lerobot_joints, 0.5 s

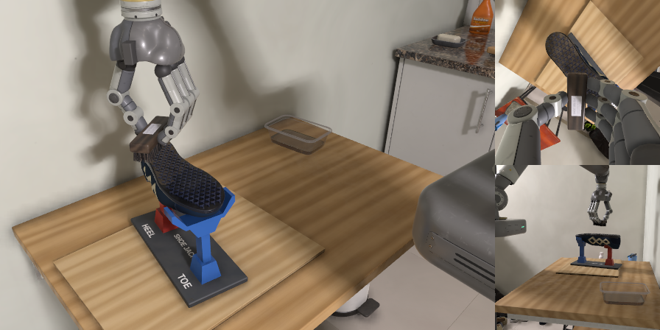R joints -46 30 -17 88 -11 74 145, 549 330 283, 0 0 -100, -75 -66 0, 28, tips 0 -28 176, 30 23 178, 0 23 177, -30 24 177. Torso joints 783. Base. Camera -90 613 588, 70 -52 -49, -60 -80 -1
{"j1.pos": -46.3, "j2.pos": 30.2, "j3.pos": -16.9, "j4.pos": 88.2, "j5.pos": -11.4, "j6.pos": 74.5, "j7.pos": 145.3, "grip.pos": 18, "thumb_x.pos": 0.0, "thumb_y.pos": -27.9, "thumb_z.pos": 175.6, "index_x.pos": 30.3, "index_y.pos": 22.7, "index_z.pos": 177.5, "middle_x.pos": 0.0, "middle_y.pos": 23.2, "middle_z.pos": 177.2, "ring_x.pos": -30.3, "ring_y.pos": 24.2, "ring_z.pos": 177.2, "t1.pos": 782.9, "forward.pos": 0.0, "left.pos": 0.0, "turn_left.pos": 0.0}

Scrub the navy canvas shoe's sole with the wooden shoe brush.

{"j1.pos": -36.3, "j2.pos": 42.2, "j3.pos": -17.4, "j4.pos": 69.9, "j5.pos": -11.3, "j6.pos": 81.6, "j7.pos": 134.5, "grip.pos": 9, "thumb_x.pos": 0.0, "thumb_y.pos": -4.1, "thumb_z.pos": 166.3, "index_x.pos": 30.3, "index_y.pos": 9.8, "index_z.pos": 173.1, "middle_x.pos": 0.0, "middle_y.pos": 7.6, "middle_z.pos": 171.4, "ring_x.pos": -30.3, "ring_y.pos": 13.9, "ring_z.pos": 174.1, "t1.pos": 782.8, "forward.pos": 0.0, "left.pos": 0.0, "turn_left.pos": 0.0}
